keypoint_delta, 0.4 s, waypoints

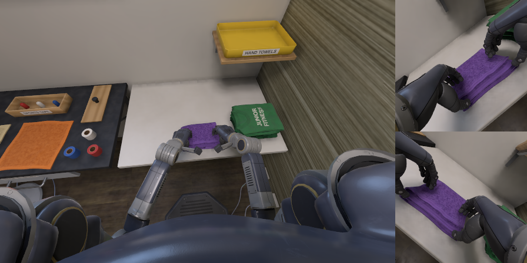R 100 661 334, -19 98 9, -30 -14 94, 51, tips 15 14 125, 21 79 125, 4 80 125, -12 80 122, -28 82 109. L -44 661 317, 17 98 12, -10 14 -98, 51, tips 15 -14 124, 21 -79 125, 4 -80 126, -13 -80 122, -28 -83 109. Base. Head -6 60. Camera 1511, 0 87 50, 100 0 0

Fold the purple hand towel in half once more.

R497520507502499495504505487t500501500i500500500m500500500r500500500l501500500 L501521508500498494499504486t500500500i500500500m500500500r500500500l500500500 B500500500
